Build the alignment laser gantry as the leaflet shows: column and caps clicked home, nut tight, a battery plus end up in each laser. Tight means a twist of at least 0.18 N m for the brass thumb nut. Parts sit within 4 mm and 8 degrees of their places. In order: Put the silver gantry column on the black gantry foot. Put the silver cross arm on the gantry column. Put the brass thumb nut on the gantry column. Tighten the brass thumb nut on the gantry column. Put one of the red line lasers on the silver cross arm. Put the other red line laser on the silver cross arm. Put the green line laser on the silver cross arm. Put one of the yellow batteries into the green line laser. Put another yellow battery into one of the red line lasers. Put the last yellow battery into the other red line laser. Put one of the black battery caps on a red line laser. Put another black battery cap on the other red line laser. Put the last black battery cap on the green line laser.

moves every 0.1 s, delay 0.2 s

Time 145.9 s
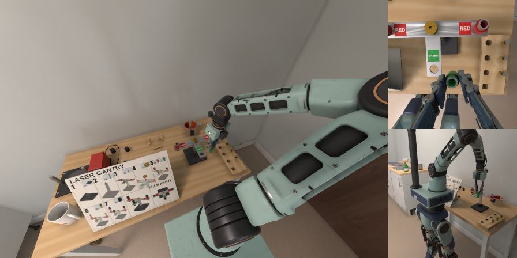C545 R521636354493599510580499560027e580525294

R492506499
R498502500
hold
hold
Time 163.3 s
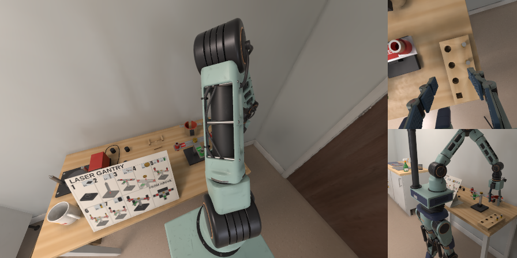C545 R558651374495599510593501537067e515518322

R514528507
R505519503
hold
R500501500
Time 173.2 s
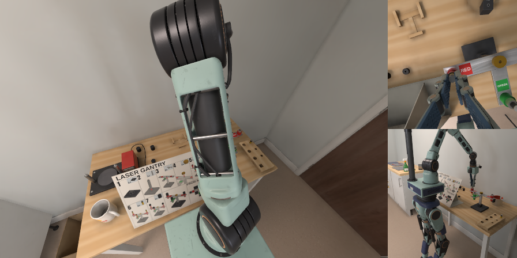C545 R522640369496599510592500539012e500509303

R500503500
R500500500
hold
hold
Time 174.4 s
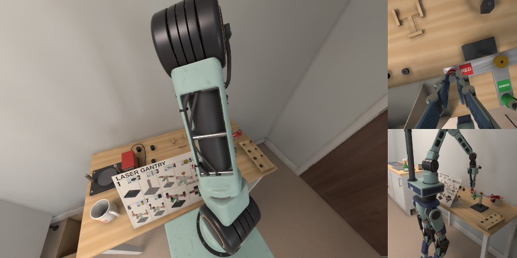C545 R522641369496599510592500539026e500510304

R500493500
R501483500500500500540
R510479503500501500540
R523481508500502500539
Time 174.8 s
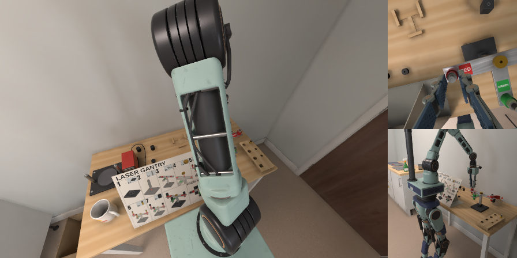C545 R522639369496599510592500539026e501508301

R538486514499503500500
R551490519500504500500
R558492521500505500500e514512529
R560494521500505500500e515515532
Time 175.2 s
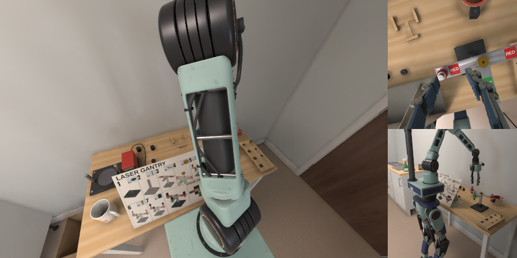C545 R535631373496599509593500536068e506509306

R559497522501504500500e519517532
R558498522501504500500
R559500521501505499500
R558504521501505499500
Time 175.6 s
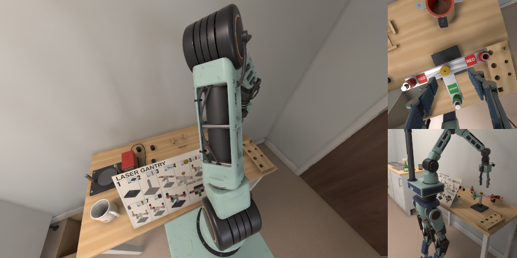C545 R561629383496599510596501529068e515517320

R555510520501504499500
R550516518501504500500e530529527
R544522516501504500500
R537528514501504499500
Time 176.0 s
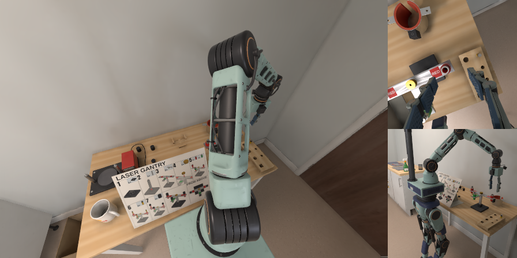C545 R586632392497599510597501523068e528529333

R530534512502504499500
R525539510502503499500
R518544507501503499500
R512548505501503499500
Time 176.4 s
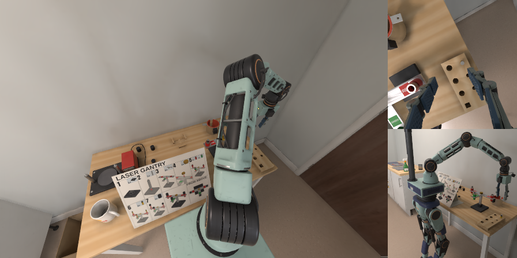C545 R601645397497599511599501517068e540542341

R507543503e508526511
R503532502501501499500
R500518501
hold
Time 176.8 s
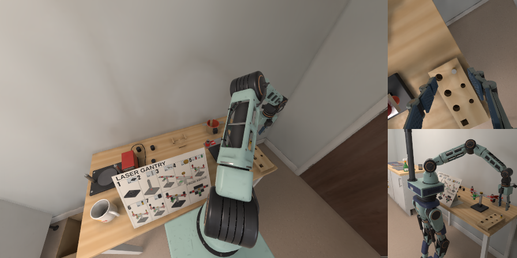C545 R606662399497599511599501514068e545552345

hold
R500499500
R500500500500500500462
R500505500
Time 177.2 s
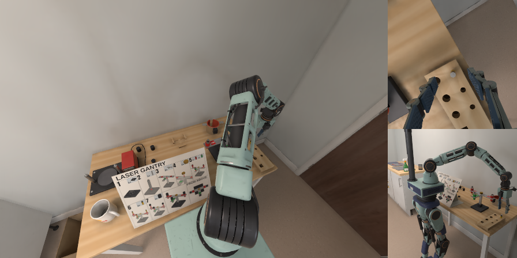C545 R606667399498599512599500514068e545554346

R500513499
R500518499
R501519500
R500517500
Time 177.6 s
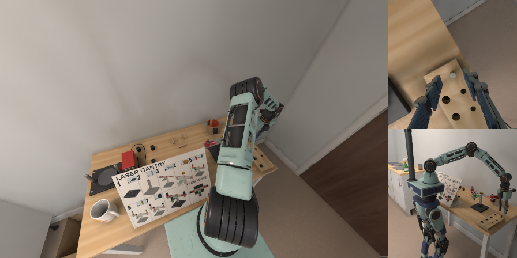C545 R606672399498599512599500514034e546556347

R500515500
R500510500
hold
hold
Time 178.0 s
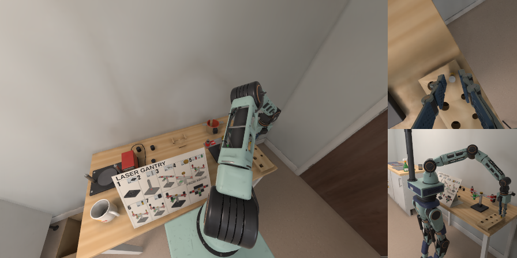C545 R607678399498599512599500514030e547560348

R500500499500500500470
R500500500
hold
hold
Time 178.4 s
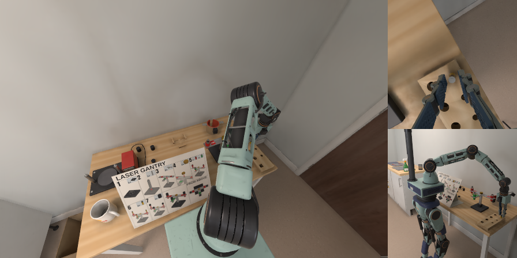C545 R607678399498599512599500514017e548560348

hold
hold
hold
hold
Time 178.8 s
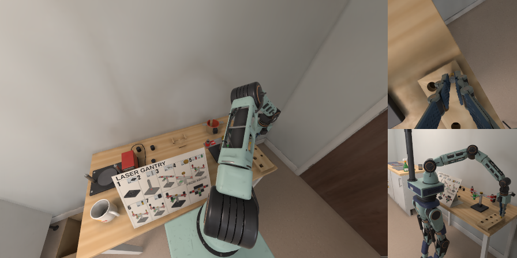C545 R607678399498599512599500514012e547560348

R500489500
R499477500
R499466500
R498459499e490478494
R495449499e486473491
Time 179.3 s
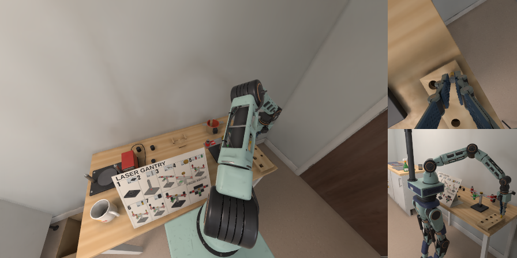C545 R606671399498599512599500514012e546554346

R490443498e483469488
R483442496
R475447494
R466456493
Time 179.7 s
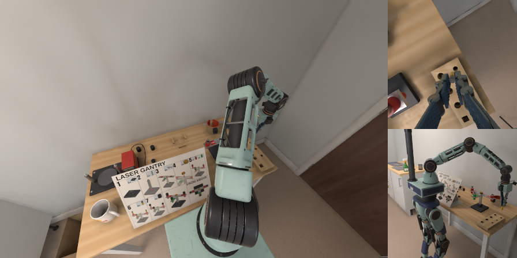C545 R603648398499599513599500514012e538540341

R459465492
R454473491
R454481490e468478481
R466495492
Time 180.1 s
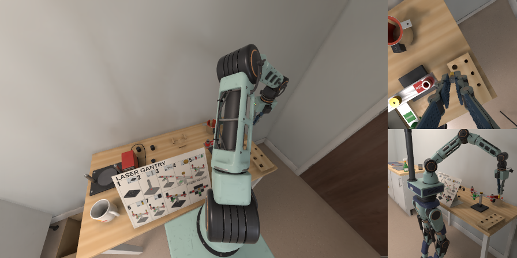C545 R588630395499599513599499514012e525526331

R480506496
R492507499
hold
hold
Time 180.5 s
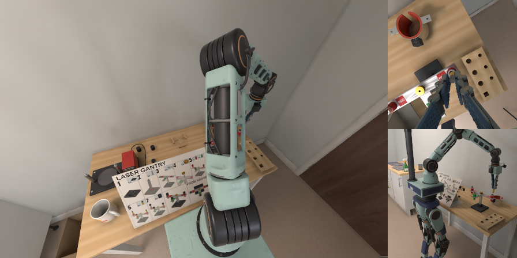C545 R575629392499599512599500514012e518523327

hold
R500502500
R501504499499500500500
R501505498499500499500
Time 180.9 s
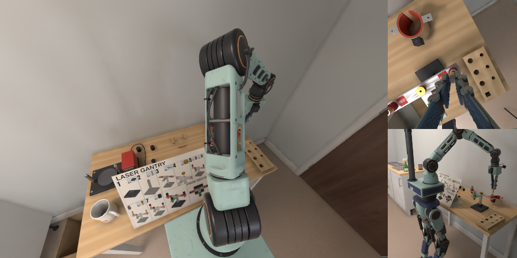C545 R575629392498599512599500514012e518523328

R501505499
R500504500
R500504500
R500504500
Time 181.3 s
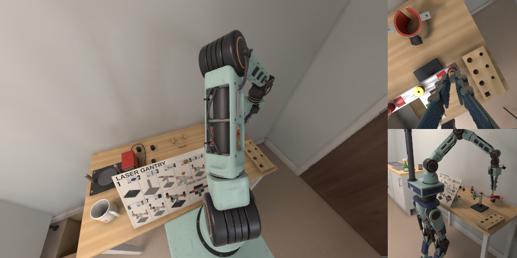C545 R575631392499599511599499514012e518523328

R500504500
R500505500
R500506500
R500505499
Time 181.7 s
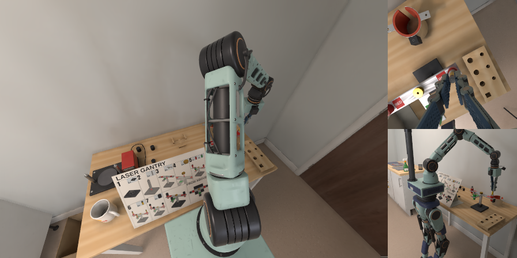C545 R575633392499599511599499514012e518524329

R500505499
R500505500
R500506501
R500506500
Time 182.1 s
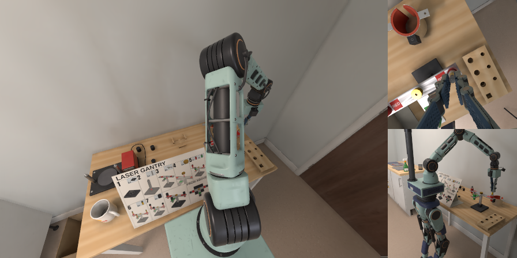C545 R575635392499599511599499514012e519525330

R500505500
R500505500
R500505500
R500506500
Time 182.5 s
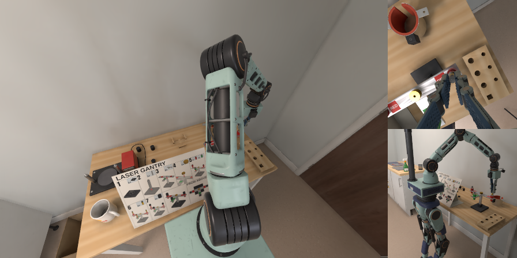C545 R575638392499599511599499514012e519526331

R500505500
R500504500
R500503500
R500503500
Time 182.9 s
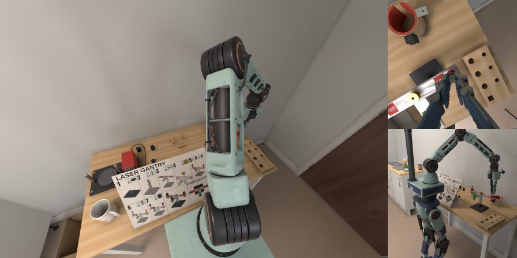C545 R575640392499599511599499514012e519527332

R500502500
hold
hold
R500501500
R500500500500500500514
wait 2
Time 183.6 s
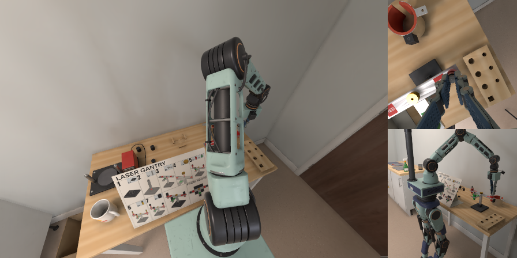C545 R575641392499599511599499514012e519527332

hold
R500498500
R500490500
R498481500500500500540
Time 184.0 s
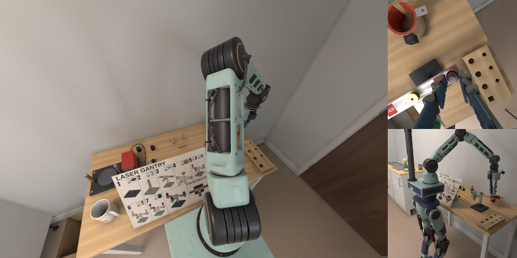C545 R575641392499599511599499514026e519527332

R489479499500500500540e489492491
R477483499500500500540
R461492498499500500533
R449498498
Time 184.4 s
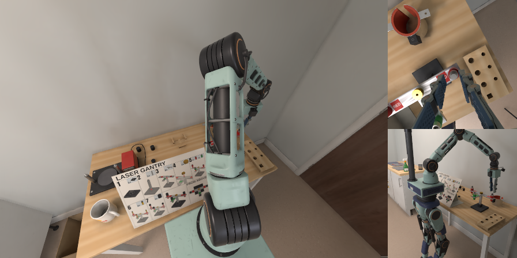C545 R572633392499599512599499514041e515523328

R442503498
R442506497e471494485
R441509497500500501500e471496486
R440511497e473498487
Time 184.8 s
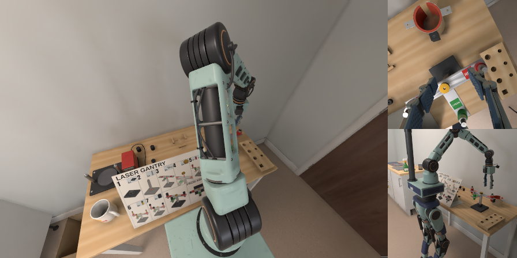C545 R549633391500599511599499514068e503519320

R441512497e474501488
R442512497e474503489
R442513497
R442513498
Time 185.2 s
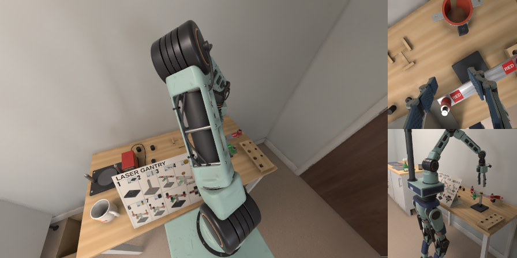C545 R523638389499599511599499513068e491519314

R441514498
R441515498
R441515497e472513492
R442515497e471515491
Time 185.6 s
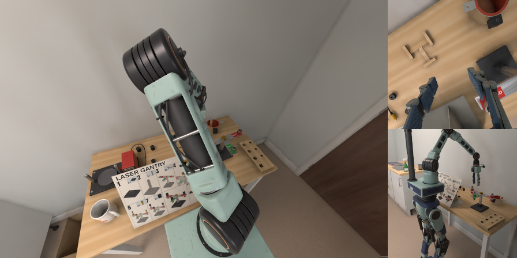C545 R497644388499599511599499513068e479523311

R442515498e472516492
R443515498e474517493
R442515497501500501500e475518493
R442516497e475521493
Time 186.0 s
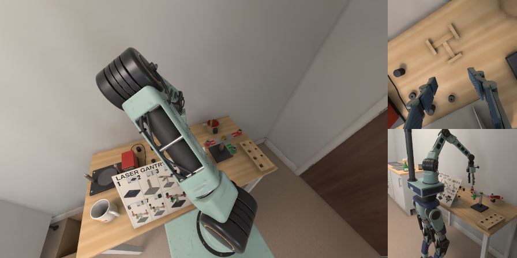C545 R471650387499599511599499513068e466530307

R442516497e476523494
R442516498e477526495
R443516498e478527496
R443517498e479529497
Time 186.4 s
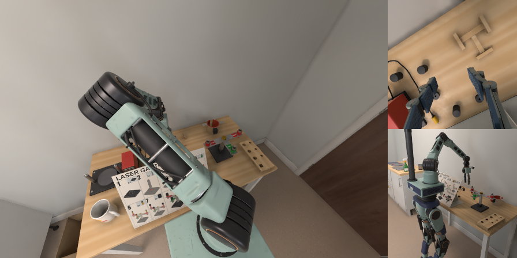C545 R445658385499599511599499513068e455541304

R443518498e481532498
R444519498e483535500
R449519498e486534502
R455519498e490532504
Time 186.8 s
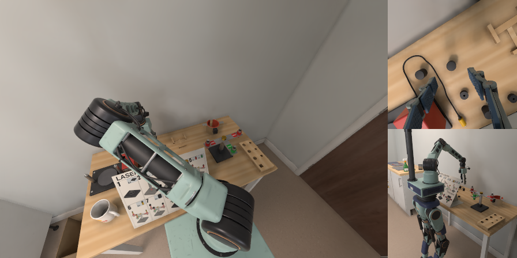C545 R420665384499599512599499513068e446556303

R468517499e494526504
R481514500e497518504
R492508501e499509502
R498502501
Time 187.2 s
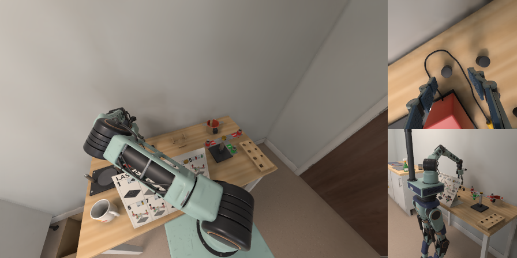C545 R403673383500599512599499513068e443568305

hold
hold
R500509502500500501476
R499518503
